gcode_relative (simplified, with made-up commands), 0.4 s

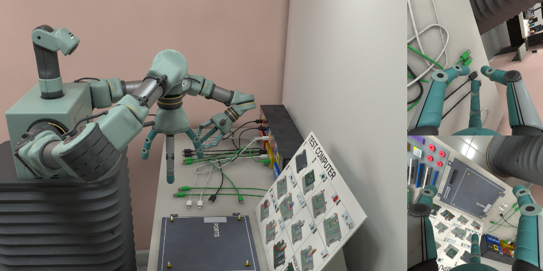R 389 -271 303, 0 0 -100, 0 100 0, 142, tips 0 -82 147, 71 41 147, -71 41 147. L 470 327 77, -76 -24 -61, -58 -17 79, 26, tips 0 21 147, 18 -10 146, -19 -10 146. Base. Camera 446 -1233 805, 2 91 -41, 100 -2 0

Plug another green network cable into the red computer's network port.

T1 G91 G1 X-0.3 Y0.2 Z0.2
T2 G91 G1 X-4.8 Y-1.6 Z-16.1 A0.1 B0.8 C1.2 S26.0
